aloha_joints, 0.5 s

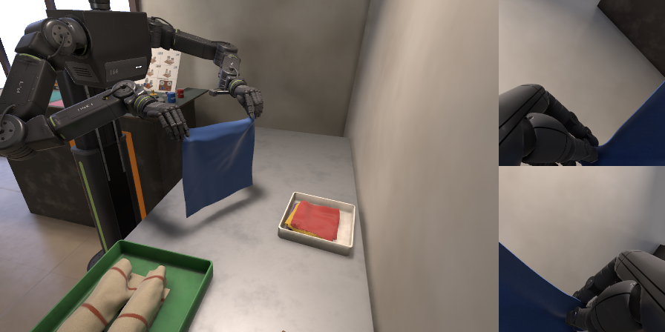R joints 12 47 -32 135 -20 -72 69, 506 -226 1105, 64 -7 -76, 74 -20 64, 0, tips 13 36 105, 19 44 106, 2 38 105, -11 38 102, -23 40 92. L joints 73 34 -90 99 -3 -29 82, 612 -15 1112, 51 -39 -76, -61 46 -64, 0, tips 12 -36 106, 18 -43 106, 2 -39 106, -11 -38 102, -23 -39 92. Torso joints 851. Base. Camera 924 -788 1383, -33 81 -48, 92 39 3
[1.266, 0.601, -1.573, 1.734, -0.048, -0.502, 1.431, 0.00, 0.012, -0.036, 0.106, 0.018, -0.043, 0.106, 0.002, -0.039, 0.106, -0.011, -0.038, 0.102, -0.023, -0.039, 0.092, 0.203, 0.821, -0.560, 2.358, -0.346, -1.249, 1.207, 0.00, 0.013, 0.036, 0.105, 0.019, 0.044, 0.106, 0.002, 0.038, 0.105, -0.011, 0.038, 0.102, -0.023, 0.040, 0.092, 0.851, 0.000, 0.000, 0.000]

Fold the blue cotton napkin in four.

[1.269, 0.599, -1.574, 1.740, -0.046, -0.511, 1.429, 0.00, 0.015, -0.064, 0.093, 0.016, -0.026, 0.098, 0.004, -0.032, 0.102, -0.011, -0.038, 0.102, -0.023, -0.040, 0.092, 0.194, 0.830, -0.554, 2.364, -0.345, -1.246, 1.213, 0.00, 0.016, 0.060, 0.093, 0.016, 0.028, 0.099, 0.004, 0.032, 0.101, -0.011, 0.039, 0.102, -0.023, 0.040, 0.092, 0.851, 0.096, 0.095, -0.255]
